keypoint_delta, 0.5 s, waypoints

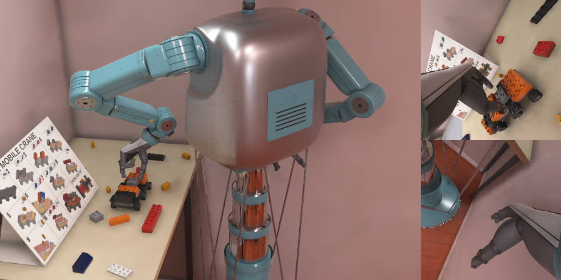R 292 994 1750, 41 91 -4, -78 38 50, 96, tips 15 -12 123, 21 106 124, 4 106 125. L -268 900 1532, -7 95 -30, 98 1 -20, 24, tips 14 -20 124, 14 -75 126, 7 -44 67. Base. Camera 982, 0 45 89, 100 1 0

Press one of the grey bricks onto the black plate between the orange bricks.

R500500500t500500500i500500500 L500497500495499501504499499t501498500i501503500m499500506 B500500500
